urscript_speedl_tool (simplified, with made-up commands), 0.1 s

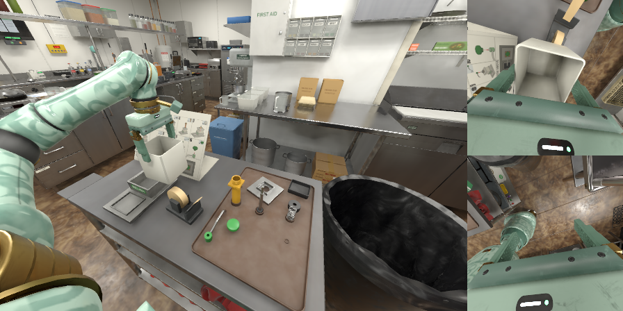R 521 198 -91, 0 100 0, 85 0 -52, 110. L -229 254 417, 1 100 0, -37 1 -93, 102. Base. Head 31 34. Camera 496, 0 56 83, 100 0 0

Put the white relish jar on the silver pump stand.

right: speedl(in_tool([0.000, 0.000, 0.000, 0.00, 0.00, 0.00]), a=5)
right: rq_move(0)
left: speedl(in_tool([-0.221, -0.033, 0.076, -0.01, 0.01, 0.13]), a=5)
left: rq_move(30)
set_base([0.000, 0.000, 0.00])
set_head([0.00, 0.00])
